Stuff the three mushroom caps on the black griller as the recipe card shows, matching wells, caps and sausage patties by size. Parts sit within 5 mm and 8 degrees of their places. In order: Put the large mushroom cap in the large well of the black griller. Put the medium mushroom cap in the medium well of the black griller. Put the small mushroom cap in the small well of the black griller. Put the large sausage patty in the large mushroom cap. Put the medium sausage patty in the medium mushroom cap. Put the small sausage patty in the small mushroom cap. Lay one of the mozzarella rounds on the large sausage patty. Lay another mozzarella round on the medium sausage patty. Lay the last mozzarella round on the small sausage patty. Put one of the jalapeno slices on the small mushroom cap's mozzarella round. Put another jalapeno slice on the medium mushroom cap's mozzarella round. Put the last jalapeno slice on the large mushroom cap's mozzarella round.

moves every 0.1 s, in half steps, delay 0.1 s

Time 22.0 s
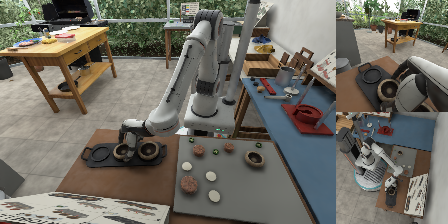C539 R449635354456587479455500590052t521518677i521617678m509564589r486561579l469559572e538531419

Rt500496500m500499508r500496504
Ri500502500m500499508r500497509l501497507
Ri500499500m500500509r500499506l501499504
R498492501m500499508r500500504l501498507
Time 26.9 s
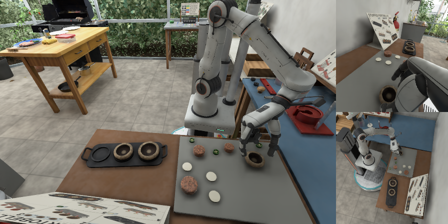C539 R583628342500588452400500500052t521516677i521617678m509562605r486557593l470556584e557525446

R500532503499500498500t500505500i500495500
R497526502i500495500
R497516502t500504500i500495500
R498510501t500504500i500495500
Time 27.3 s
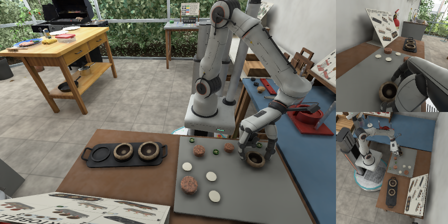C539 R583634342500588452400500500045t521520677i521612678m509562605r486557593l470556584e559525443

Rt500504500i500495500
Rt500500499i500499500
Rt500504500i501496500m500500499r500500499l500500499
Rt500508499i501492499m500499495r500500496l500500496
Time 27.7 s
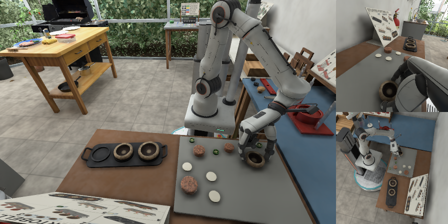C539 R583634342500588452400500500044t522521676i521610678m509562605r486557593l470556584e559525443

Rt500510499i501491499l501500496
Rm500500495r500500496l501501496
R498496501t501511499i501489499m500500495r500500496l501501496
R498490501r500500496
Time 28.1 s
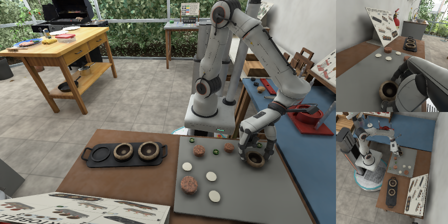C539 R583634343500588452400500500040t521523676i522608678m509562598r486557588l470556579e559525443

R498482501m500500496r500501496l500501497
R496468501500502500500i500490499m500500496r500501496l500501497
R488454501498504501500
R465450503498508501500m500500496r499501496l500501497
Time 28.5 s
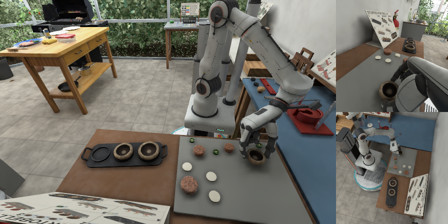C539 R582628343499588452400500502039t522524676i521607678m509562593r487558583l470558575e557525446

R441452503500512500500
R420464506500514500500m500501497r499502498l500501498
R407476508500518500500
R398488510498520501500m500502498r500502499l500501499
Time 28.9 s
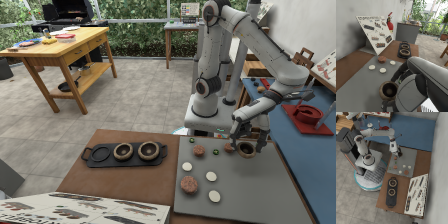C539 R566620344495588452401501512040t522524676i521607678m509563590r486559580l469559573e551525454

R397494508500522503500
R397498508500522503500
R397498508500524503500
R397500511500526503500
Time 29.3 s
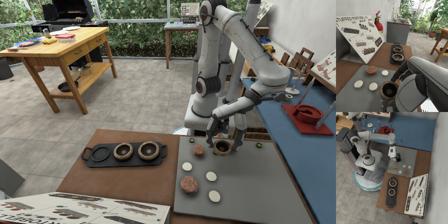C539 R543619345488588454404501527040t522524676i521607678m509564589r486560580l469560572e550525460

R397500508500526503500
R397500508500526503500
R400500508501526504500
R397500508501528504500
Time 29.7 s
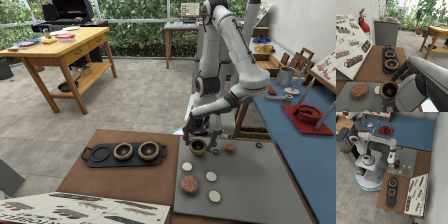C539 R520619347480588457410501544040t522524676i521607678m509564589r486560580l469560572e553525458

R397500508500528503500
R395500509500528503500
R397500508500526503500
R396500506500526503500
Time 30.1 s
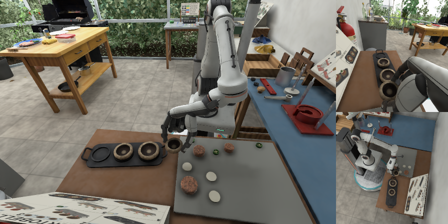C539 R497619349472588462420501561040t522524676i521607678m509564589r486560580l469560572e554524451

R399500507501526504500
R400500506501526504500
R400500506500526503500
R396500506500526503500
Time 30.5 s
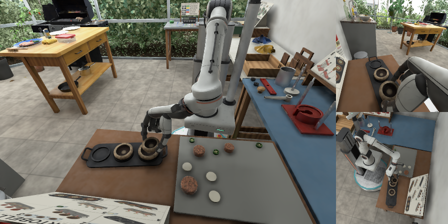C539 R474619350465588468433501575040t522524676i521607678m509564589r486560580l469560572e551525440

R397500508500524503500
R399502507500524503500
R398504505501522504500
R396508506501520504500
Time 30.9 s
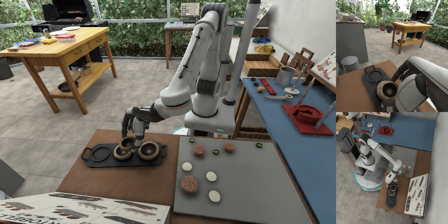C539 R452619352460588475447501585040t522524676i521607678m509564589r486560580l469560572e543528428

R396512506500520503500
R401518507500518503500
R413524506500516503500
R432532505500512503500
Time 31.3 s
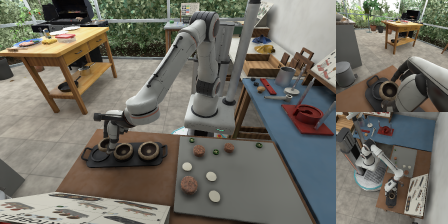C539 R430623354457588481460500591040t522524676i521607678m509564589r486560580l469560572e531534417

R451536504500508503500
R474532502500506503500
R490524500
R500512500
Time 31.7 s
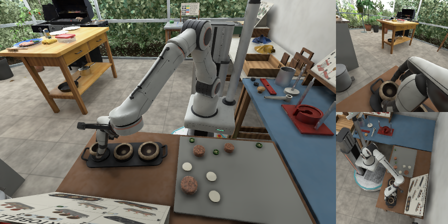C539 R423630354456588483464500593040t522524676i521607678m509564589r486560580l469560572e526538412

hold
hold
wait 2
R502498503
hold
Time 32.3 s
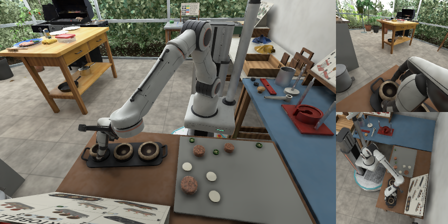C539 R423630354455588483464500593040t522524676i521607678m509564589r486560580l469560572e526538412

R502498503
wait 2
Rt499510499r499501499
R501498502
R501506502
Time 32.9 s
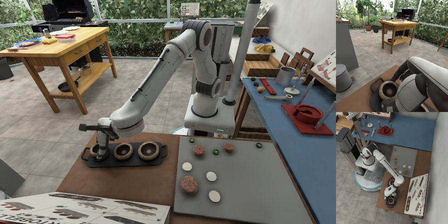C539 R423631354455588483464500593040t520524676i521607678m509564589r485561579l469560572e526538412

R500514503498502501500t501507499i501493499
R500516503t501502500i501498500
R501514502t501499500i500501500
R501510502t500499500
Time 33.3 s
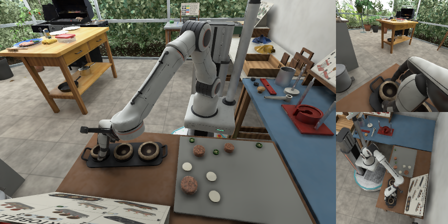C539 R423634354455587483465500594042t521523677i521608678m509564589r485561579l469560572e525539411

R501504502t500498500i499502500
Rt500498500i500502500
Rt500495500i500505500m500499503r500499502l500499502
Rt500496500m500499508
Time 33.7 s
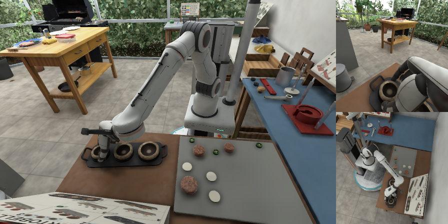C539 R423635354455587483465500594046t520520677i521611678m509564589r485561580l468559572e525539411

Rt501498500m500499508r500497509l501497507
Rm500500509r500498506l502496506
R501492502m500500508l501498507
R501482502t500501500m500499507r500500503l501499506
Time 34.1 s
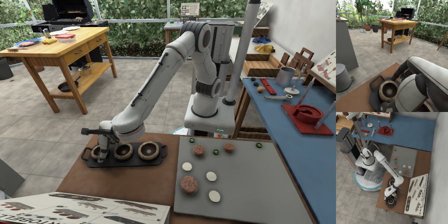C539 R423635354455587483465500594049t521518677i521614678m509563601r486558587l469555580e525539411

R504468502500498500500m500499505l500501504
R509456499500496500500r500500503l501500503
R526446491500492500500r500500503
R547444483500490500500t500503500i500497500r500499504
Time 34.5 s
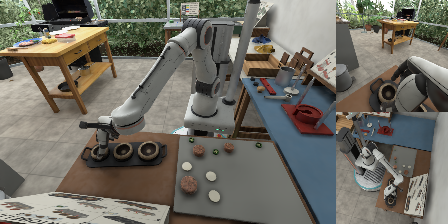C539 R425626353455588481461500592048t521519677i521614678m509562605r486558591l469555584e528536414

R568452475500488500500t500504500m500500499r500499502
R584468469500486500500t500502500i500498500m499500500r500500502
R589482465500482500500t500503500i500497500r500500501
R591490466502482499500t500501500i500499500m500500501
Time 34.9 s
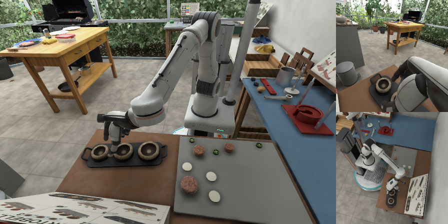C539 R443618346457587476451500587043t521522677i521611678m508562605r486557594l470555585e538531420

R593496465500480497500t500501500
R593500465499480498500t500499500
R593500465499480498500
R593498465500478497500
